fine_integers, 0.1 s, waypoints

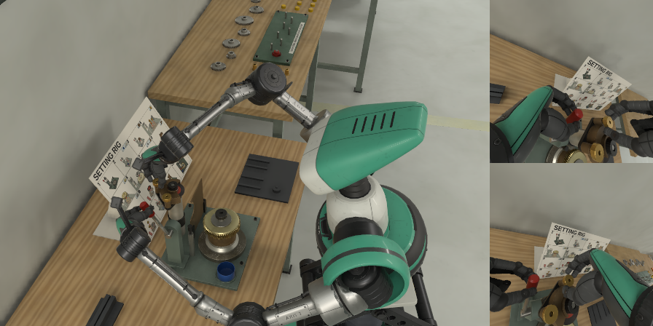R 584 -114 310, 0 0 -100, 65 -76 0, 23, tips 14 28 124, 24 65 125, 6 66 125, -10 42 56, -22 41 51. L 611 -48 262, -40 -87 -29, -83 21 51, 16, tips 15 -31 124, 23 -62 125, 6 -62 125, -10 -43 56, -22 -42 51. Base. Camera 337 923 1321, 0 -74 -67, -100 -1 1
58402,-11402,31031,-29463,-10865,-5,2296,1434,2780,12432,2400,6541,12526,572,6613,12508,-999,4182,5589,-2247,4098,5129,61058,-4792,26223,14164,-12467,3971,1599,1473,-3098,12397,2318,-6182,12529,637,-6212,12463,-999,-4259,5610,-2197,-4201,5096,0,0,0

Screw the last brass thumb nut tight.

58322,-11457,31027,-23725,-20527,93,2370,1433,2665,12429,2390,6582,12541,572,6656,12518,-998,4181,5789,-2147,4098,5229,61133,-4800,26128,14175,-12453,3965,137,1696,-5385,11594,2171,-5170,12200,543,-5370,12029,-950,-4132,5716,-2163,-4207,5109,-6,-3,7
